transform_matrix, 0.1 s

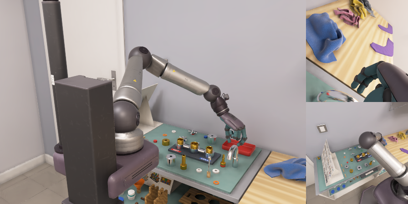R 529 -235 159, 0 0 -100, -1 -100 0, 29, tips 15 25 124, 24 69 125, 6 69 125, -10 40 67, -21 39 60. Base. Camera -604 -604 724, 77 55 -32, 58 -81 -1
matrix: 1.000 -0.007 -0.003 0.529 -0.007 -1.000 0.000 -0.235 -0.003 0.000 -1.000 0.159; gripper: 0.029; thumb: 0.015 0.025 0.124; index: 0.024 0.069 0.125; middle: 0.006 0.069 0.125; ring: -0.010 0.040 0.067; little: -0.021 0.039 0.060
base: 0.000 0.000 0.000

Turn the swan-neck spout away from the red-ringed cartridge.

matrix: 1.000 -0.007 -0.001 0.529 -0.007 -1.000 0.000 -0.236 -0.001 0.000 -1.000 0.135; gripper: 0.023; thumb: 0.015 0.028 0.124; index: 0.024 0.065 0.125; middle: 0.006 0.064 0.125
